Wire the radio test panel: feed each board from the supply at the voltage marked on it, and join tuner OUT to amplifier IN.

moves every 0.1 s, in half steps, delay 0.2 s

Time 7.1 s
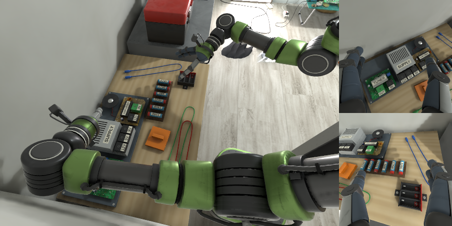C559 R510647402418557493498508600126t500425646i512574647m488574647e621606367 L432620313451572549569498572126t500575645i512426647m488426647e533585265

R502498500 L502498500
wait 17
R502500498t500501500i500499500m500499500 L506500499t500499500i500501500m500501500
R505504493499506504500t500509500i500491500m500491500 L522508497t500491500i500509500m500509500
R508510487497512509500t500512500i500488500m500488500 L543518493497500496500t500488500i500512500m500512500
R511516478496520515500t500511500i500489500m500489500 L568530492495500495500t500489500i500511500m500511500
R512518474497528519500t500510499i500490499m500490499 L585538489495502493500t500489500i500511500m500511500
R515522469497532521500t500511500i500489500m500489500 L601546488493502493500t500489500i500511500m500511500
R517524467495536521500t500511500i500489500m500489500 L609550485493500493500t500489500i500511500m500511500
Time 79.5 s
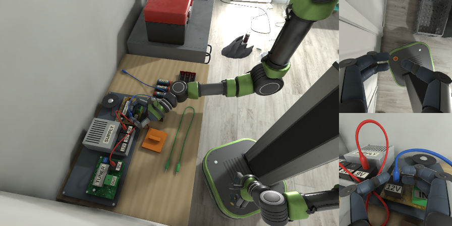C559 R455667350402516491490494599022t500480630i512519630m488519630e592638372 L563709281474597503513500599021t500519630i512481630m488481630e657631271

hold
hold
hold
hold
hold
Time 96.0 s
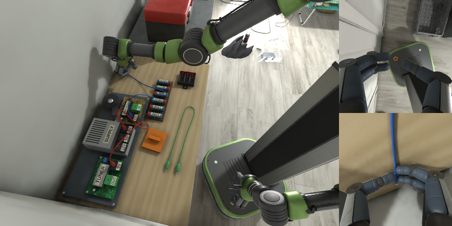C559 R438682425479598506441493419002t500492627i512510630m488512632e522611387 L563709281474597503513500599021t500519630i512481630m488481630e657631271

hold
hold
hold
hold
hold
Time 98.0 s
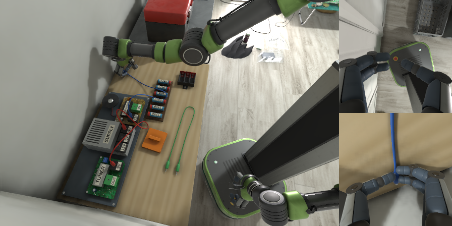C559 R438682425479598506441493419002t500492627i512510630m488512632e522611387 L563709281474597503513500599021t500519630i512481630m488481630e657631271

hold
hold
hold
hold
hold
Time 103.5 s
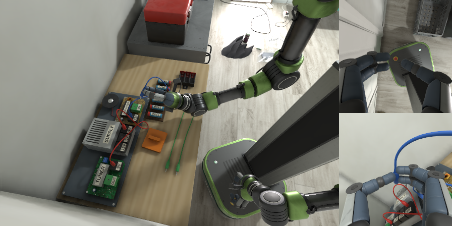C559 R473635355404478518498571571002t500492627i512510630m488512632e607636377 L563709281474597503513500599021t500519630i512481630m488481630e657631271

R490500437543486493500
R486504435542490494500
R479508430541494492500
R473510427541496488500
R466514422538502484500
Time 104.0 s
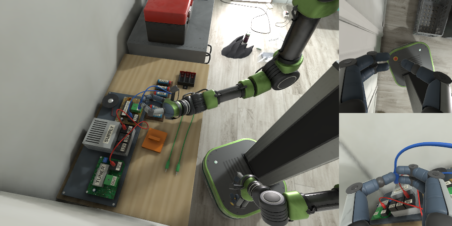C559 R471635342402479504493547588002t500492627i512510630m488512632e606636377 L563709281474597503513500599021t500519630i512481630m488481630e657631271

R459518421536510482500
R454526424531518479500
R455532432527522478500
R464532449521522479500
R478530465514516484500
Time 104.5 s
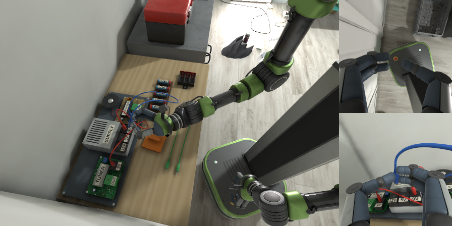C559 R462639325401490506504522597002t500492627i512510630m488512632e597638376 L563709281474597503513500599021t500519630i512481630m488481630e657631271

R490522477508510489500
R498512488505504493500
hold
hold
hold
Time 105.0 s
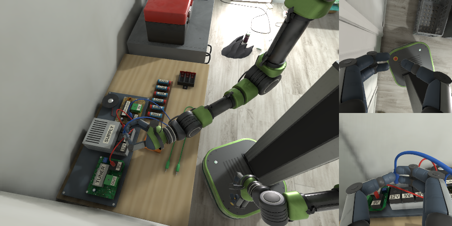C559 R458645319401499515515513598002t500492627i512510630m488512632e589638373 L563709281474597503513500599021t500519630i512481630m488481630e657631271

hold
hold
hold
hold
hold
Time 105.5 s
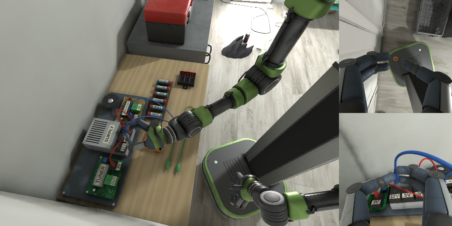C559 R458645319401499515515513598002t500492627i512510630m488512632e589638373 L563709281474597503513500599021t500519630i512481630m488481630e657631271

hold
hold
hold
hold
hold
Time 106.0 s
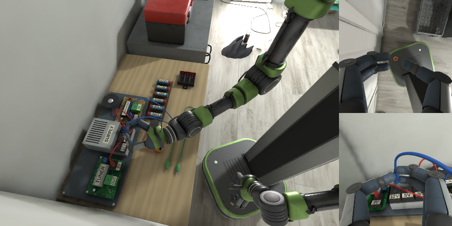C559 R458645319401499515515513598002t500492627i512510630m488512632e589638373 L563709281474597503513500599021t500519630i512481630m488481630e657631271

R497506496497502507500
R495512491494506511500
R494518485496510511500
R492520485497514509500
R492522485500516502500
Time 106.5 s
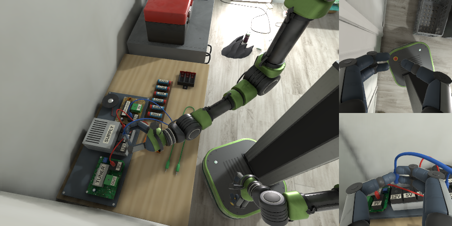C559 R457646318402495517516515598002t500492627i512510630m488512632e588638372 L563709281474597503513500599021t500519630i512481630m488481630e657631271

R492524485503518495500
R492524485506518489500
R494522485510516484500
R496520490513514480500
R499518496515510477500
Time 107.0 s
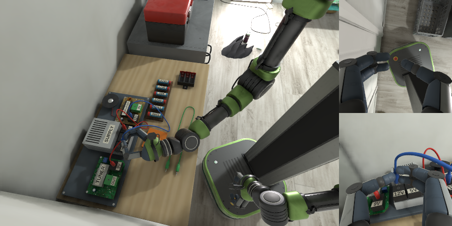C559 R455652315405497530529512595002t500492627i512510630m488512632e580638367 L563709281474597503513500599021t500519630i512481630m488481630e657631271

R500518500517504477500
R500518500515500477500
R496516501512500484500
R490512502
R483508505
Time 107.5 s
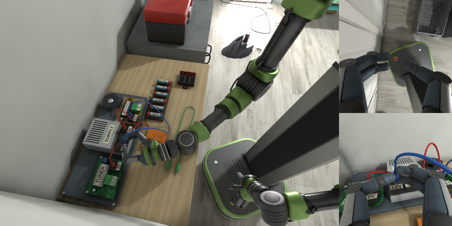C559 R454656314406508534534498594002t500492627i512510630m488512632e579638366 L563709281474597503513500599021t500519630i512481630m488481630e657631271

R477502506
R473498508
R473494508
R481494507
hold
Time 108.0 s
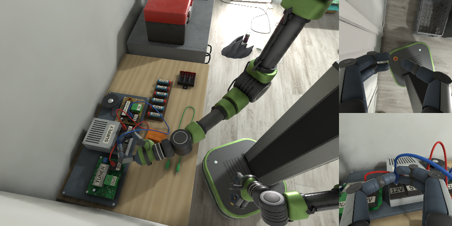C559 R449657315407509535534495594002t500492627i512510630m488512632e576637364 L563709281474597503513500599021t500519630i512481630m488481630e657631271

hold
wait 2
R506502499500498500500
R508504497
R506506497
R502508500
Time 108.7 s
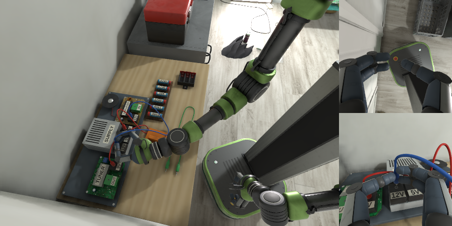C559 R448657315406509534534495594002t500492627i512510630m488512632e575637363 L563709281474597503513500599021t500519630i512481630m488481630e657631271

R498508502
R496508503
R496506503
R498504502
R502504502
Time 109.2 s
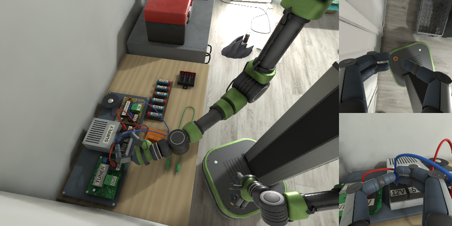C559 R448659315406509534533495594002t500492627i512510630m488512632e575637363 L563709281474597503513500599021t500519630i512481630m488481630e657631271

R504504501
hold
hold
R502502502
hold
hold
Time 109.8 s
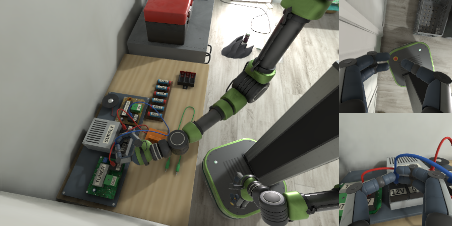C559 R448660315406509534533495594002t500492627i512510630m488512632e574637363 L563709281474597503513500599021t500519630i512481630m488481630e657631271

R502504502t500519485i500482489m500480486
R502510502
R502516502
R502520502
R504522501
R504524501
R502520502
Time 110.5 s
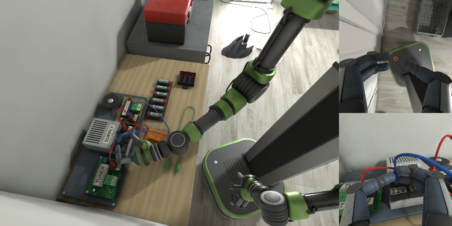C559 R448660315406508534533495594002t500492627i512509630m488512632e574637363 L563709281474597503513500599021t500519630i512481630m488481630e657631271

R504524501
hold
R504526501
hold
hold
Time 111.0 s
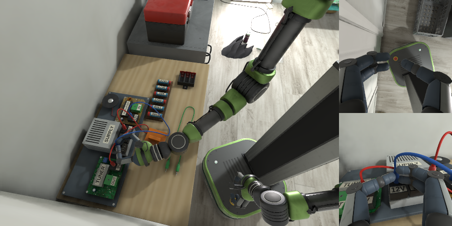C559 R448661315406508534534496594002t500492627i512509631m488512632e573637362 L564709281474597503513500599021t500519630i512481630m488481630e657631271

hold
hold
R504510501
R504496501
R504492499
hold
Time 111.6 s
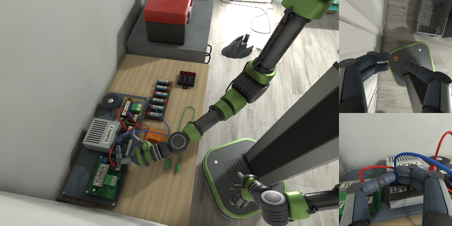C559 R448661315406509534533496594002t500492627i512509631m488512632e573637362 L564709281474597503513500599021t500519630i512481630m488481630e657631271

hold
hold
hold
R502496500t500517486i500484489m500481487
R502498502t500507495i500494495m500491493
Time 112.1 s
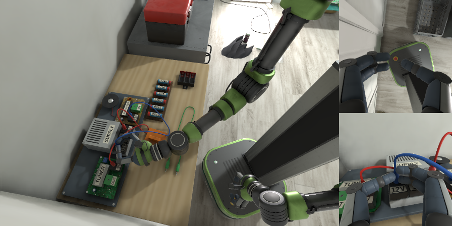C559 R448661315406509534533495594002t500491627i512509631m488512632e574637363 L563709281474597503513500599021t500519630i512481630m488481630e657631271

Rt500494501i500505499m500502498
Rt500489503i500509500m500507499
Rt500488503i500510500m500508499
Ri500507501
Rt500497501m500503500
